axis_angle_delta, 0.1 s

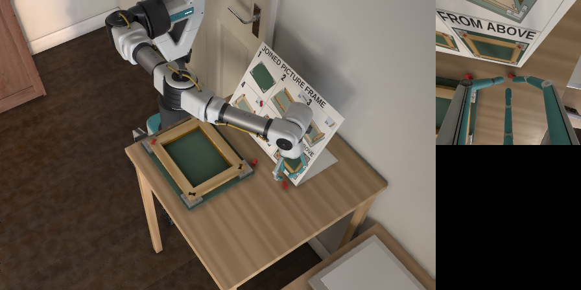R 719 31 920, -1 0 -100, 96 -29 -1, 24, tips 0 -19 199, 16 9 199, -16 9 200. Base. Camera 1371 -647 2322, -50 32 -81, 53 85 1

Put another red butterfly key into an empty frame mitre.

position: 0.6 0.4 -1.7; rotation: -0.36 -0.54 0.76 0.8; gripper: 2.5; thumb: 0.0 0.0 0.0; index: 0.0 0.0 0.0; middle: 0.0 0.0 0.0
base: 0.0 0.0 0.0
